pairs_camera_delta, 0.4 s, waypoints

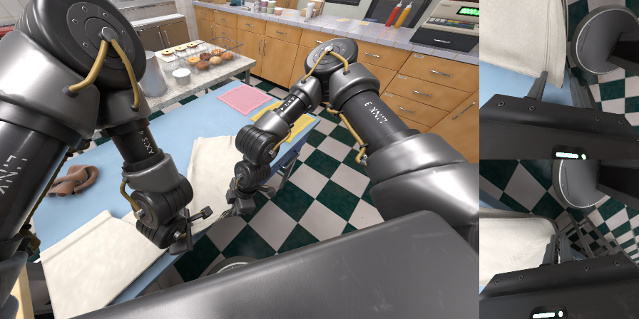R -18 179 554, -24 71 66, 26 70 -66, 5. L -160 240 516, 1 50 87, 25 84 -49, 45. Base. Head -14 52. Camera 1422, 0 -62 -78

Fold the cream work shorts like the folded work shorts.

R: position x=-1 y=+0 z=+1 rotation rx=-0.1 ry=+0.2 rz=+0.0 grip=-5 | L: position x=-1 y=+6 z=+9 rotation rx=+1.5 ry=+0.0 rz=+0.0 | base forward=+0 left=+0 turn_left=+0.0
